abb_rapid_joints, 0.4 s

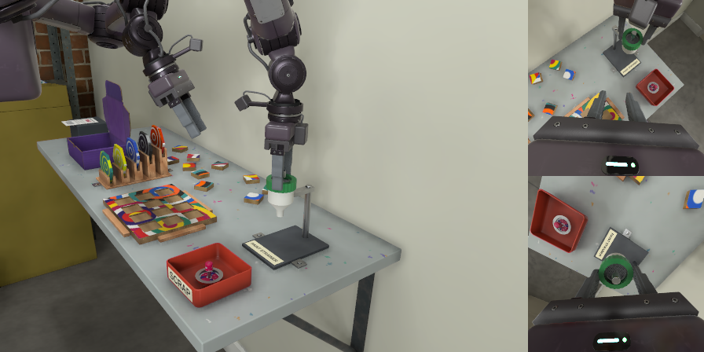R joints -65 146 39 93 -52 18 -162, 521 -245 168, 0 0 -100, 78 62 0, 60. L joints 73 15 -77 114 -84 -36 -43, 412 -91 248, 37 -34 -86, -68 -74 0, 36. Torso joints 855. Camera 27 -866 474, 55 76 -36, 82 -58 3
T_ROB_R: MoveAbsJ [-65.4,146.4,39.2,93.5,-52.3,17.8,-161.8], vmax, fine, tool0;
T_ROB_R: g_MoveTo 59.7;
T_ROB_L: MoveAbsJ [73.3,14.9,-77.3,113.6,-83.6,-35.6,-42.7], vmax, fine, tool0;
T_ROB_L: g_MoveTo 35.8;
Set_torso [855.3];

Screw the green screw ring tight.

T_ROB_R: MoveAbsJ [-65.9,145.9,40.3,93.4,-53.3,17.4,-154.4], vmax, fine, tool0;
T_ROB_R: g_MoveTo 53.7;
T_ROB_L: MoveAbsJ [73.3,15.0,-77.3,113.7,-83.6,-35.6,-42.7], vmax, fine, tool0;
